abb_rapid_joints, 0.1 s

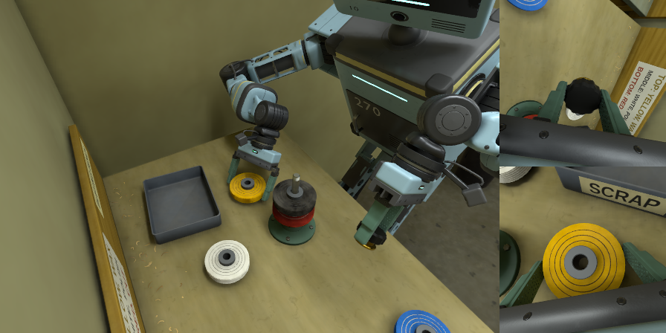R joints 94 37 -75 121 -137 81 61, 525 -95 20, 54 20 -82, 32 -95 -1, 110. L joints 151 58 -102 118 -96 81 150, 531 278 228, 54 3 -84, 84 -1 54, 44. Torso joints 386. Camera 864 425 675, -41 -61 -68, -81 58 -3
T_ROB_R: MoveAbsJ [94.2,37.2,-74.9,120.7,-136.7,81.3,60.7], vmax, fine, tool0;
T_ROB_R: g_MoveTo 110.0;
T_ROB_L: MoveAbsJ [151.4,58.0,-102.4,118.0,-96.3,80.9,150.0], vmax, fine, tool0;
T_ROB_L: g_MoveTo 44.4;
Set_torso [386.1];

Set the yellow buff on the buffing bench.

T_ROB_R: MoveAbsJ [94.7,37.3,-75.2,120.8,-136.4,81.2,60.9], vmax, fine, tool0;
T_ROB_L: MoveAbsJ [151.5,58.0,-102.3,118.0,-96.2,81.0,149.9], vmax, fine, tool0;
T_ROB_L: g_MoveTo 33.8;
